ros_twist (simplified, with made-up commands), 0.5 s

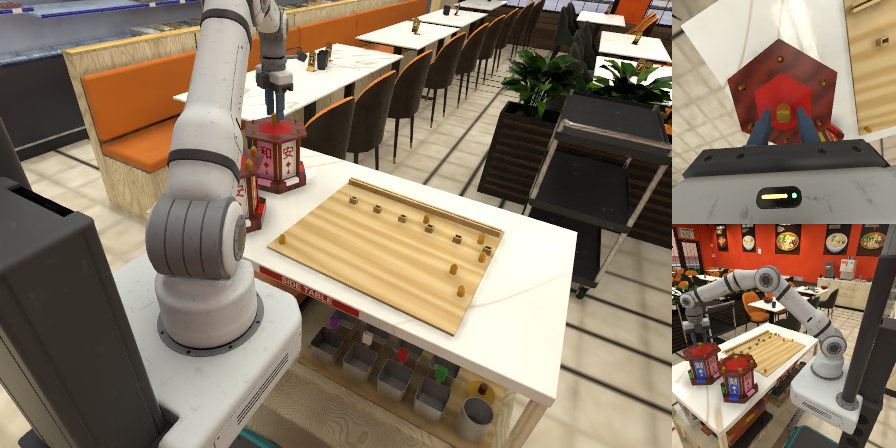R 650 291 1109, 0 0 -100, -34 -94 0, 36. Base. Camera -255 -366 1528, 73 36 -58, 48 -88 6

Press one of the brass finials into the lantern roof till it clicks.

twist: {linear: {x: -0.127, y: -0.143, z: 0.011}, angular: {x: 0.00, y: 0.00, z: 0.00}}
gripper: {position: 0.032}
cmd_vel: {linear: {x: 0.000, y: 0.000}, angular: {z: 0.000}}
